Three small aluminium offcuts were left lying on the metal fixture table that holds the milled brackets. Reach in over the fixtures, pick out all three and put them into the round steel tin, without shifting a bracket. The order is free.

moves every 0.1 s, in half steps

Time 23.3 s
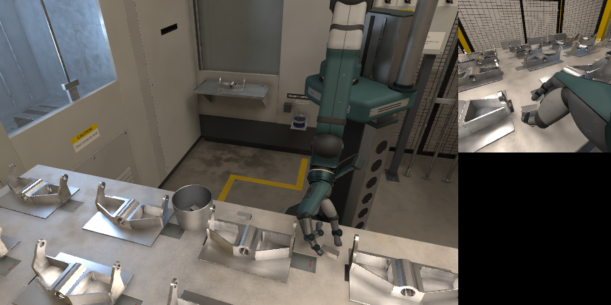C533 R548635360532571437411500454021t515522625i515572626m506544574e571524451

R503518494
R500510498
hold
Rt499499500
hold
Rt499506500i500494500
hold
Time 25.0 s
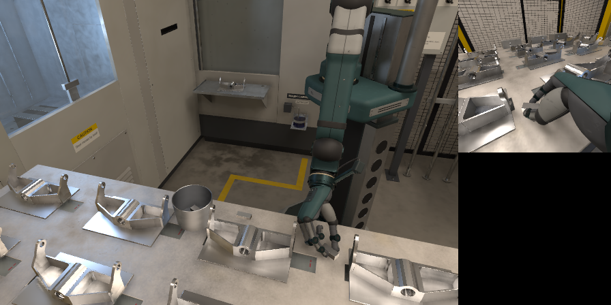C533 R548637360533570437411500454005t516532624i516560625m507544572e570526450

Rt499506499m500500497
Rm500500497
hold
R500500500m500500497
R500490502
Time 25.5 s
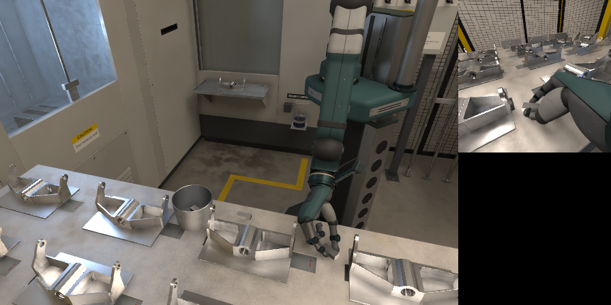C533 R549637360533570437411500454005t516532624i516560625m507544567e571526450

R497478506m500500497
R494460509t500504499i500496499
R492446513500502500500i500497499m499500500
R489430516m500500501
R484422520500504500500m500500502
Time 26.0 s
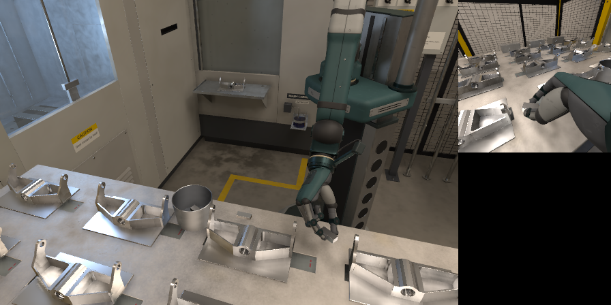C533 R547624363531571436410500456005t516532624i516560625m506544566e572518456

R461422526500508500500
R436430531502512500500
R415448532505510505500
R403466530510508512500
R396482529515502519500
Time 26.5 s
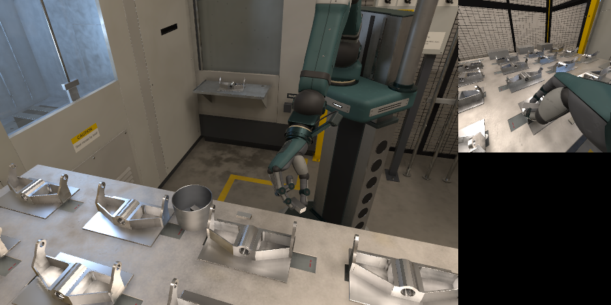C533 R528610370523575438407497463005t516532624i516560625m506544567e569508467

R391490530519498521500
R389492529520496524500
R389492529522494524500i501496499
R390494528524492524500t501505499i501495499
R390496528526490523500i501494499m500500499
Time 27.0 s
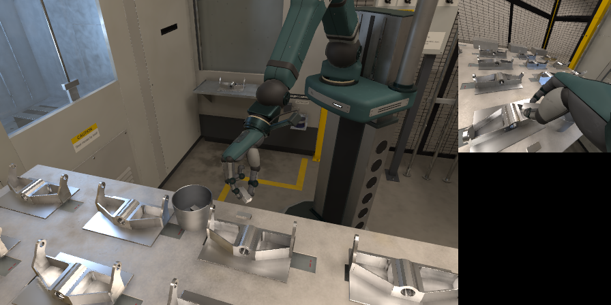C533 R500609377508589455411486456005t516532624i516560625m506544567e560510470

R390496528526490523500t501506498
R391498530523490520500t500507498i500493498m500500498
R400504527520494516500i501493498
R413510523516496511500
R434516515511498508500
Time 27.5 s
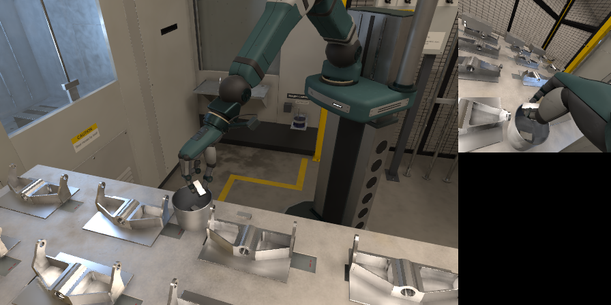C533 R475610384498596472417483447004t516533624i516560626m507544565e550517470

R456520511507498505500t500506499i501494499
R477514506t500505499i500495499
Rt500504499i500496499m500500501
Rm500500502
R500500500500500502500
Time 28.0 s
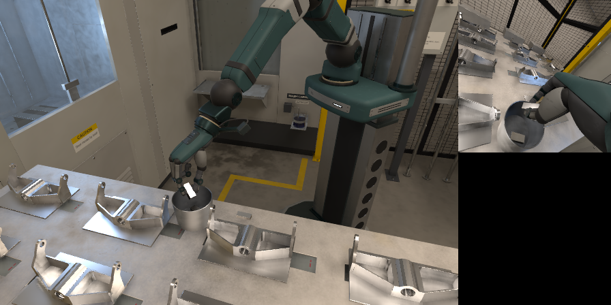C533 R471613385497597474417483446005t516532624i515560626m507544567e546520470

R500500500
hold
hold
hold
R500518500
R500536498
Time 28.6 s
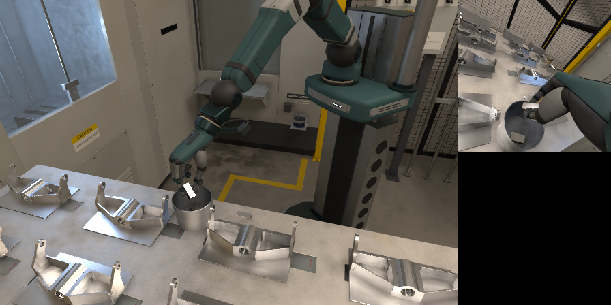C533 R471614385496597474418482446005t516532624i515560626m507544567e546520469

R500550498
R500552500
R500546500
R500538500
R500530500
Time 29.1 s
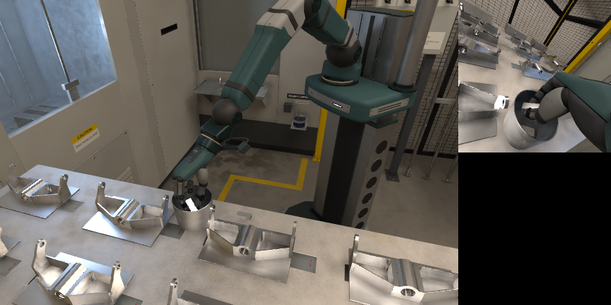C533 R471626385496597474418483446005t516532624i515560626m507544567e543527466

R500522502
hold
hold
hold
R502500500t500502499i501498499
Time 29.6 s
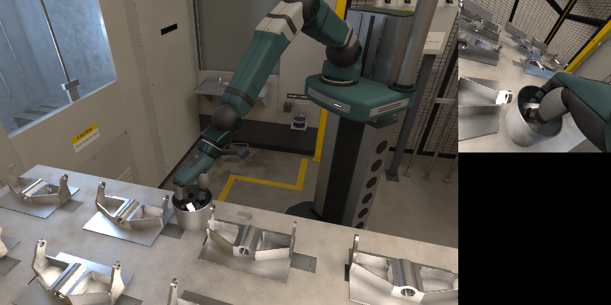C533 R471629385496597474418483446005t516532624i515560626m507544567e543528466

Rt499500500i500499500
R500500500t500498500i500502500
Rt500496500i499504500
Rt500496500i499505500
Rt500498500m500500502
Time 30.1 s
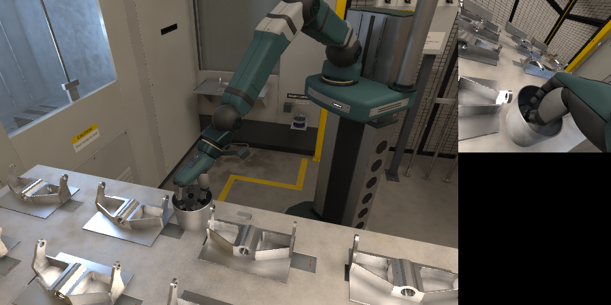C533 R471629385496597474418483446012t516528624i515565626m507544567e543528466

Ri500502500m500499503
Rt499500500m500499505
hold
hold
R502476500502498502500m500500502
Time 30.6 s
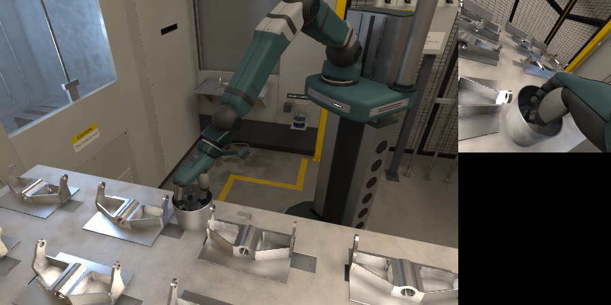C533 R471629385496597474418483446012t515528624i515566626m507543573e543528466

R506452499503494505500
R514442500508486512500
R522452502513478519500
R528464501514474523500
R533474500514472523500
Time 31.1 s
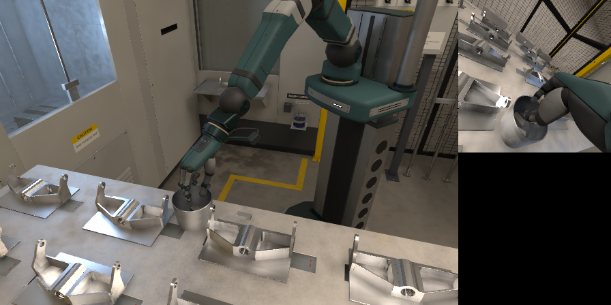C533 R475617385486597481431477432012t515528624i515566626m507543574e548520469

R536482500514472523500
R536488502514472523500
R534492502514474523500
R536496502514474523500
R536498502514474523500
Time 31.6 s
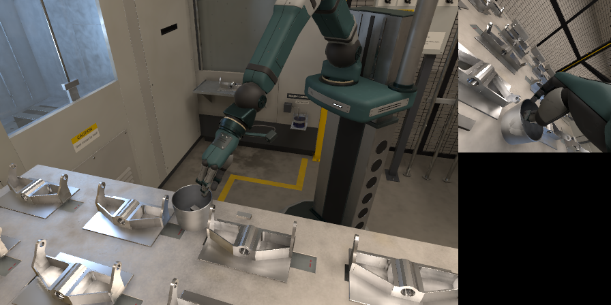C533 R484614386469595489455475415012t515528624i515566626m507543574e553514470

R536502502514474525500
R534502502514474525500
R534504502514474525500
R534506504514474525500
R536506504514474525500
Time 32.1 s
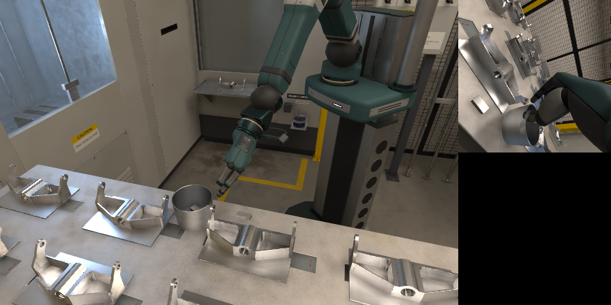C533 R492615387451587491481479404012t515528624i515566626m507543574e557511470

R536506504514474525500
R538508505514474525500
R538508505512474526500
R540508505512476526500
R542508505512476524500
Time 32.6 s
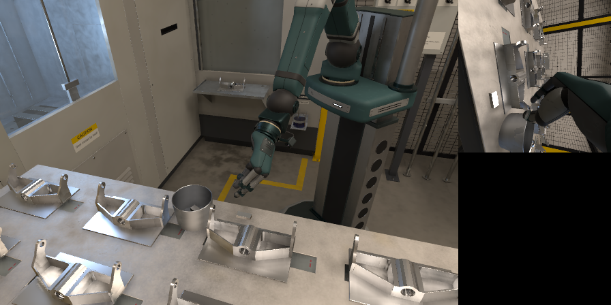C533 R501616388435575487507489401012t515528624i515566626m507543574e561509470

R542510505510478522500
R536508504509482518500
R528506505506486513500
R518504501
hold
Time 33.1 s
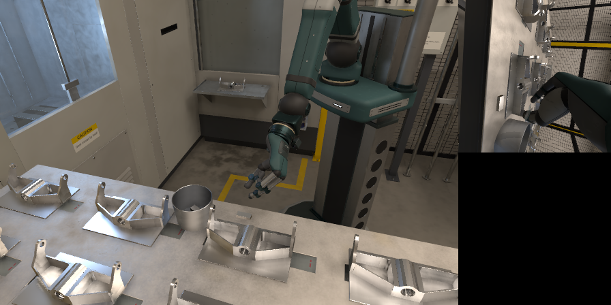C533 R508617389428567482520496402012t515528624i515566626m507543574e564508469

R500500500500500500500
hold
hold
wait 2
R492524499501502496500t500498500i500502500
R486550500501506494500
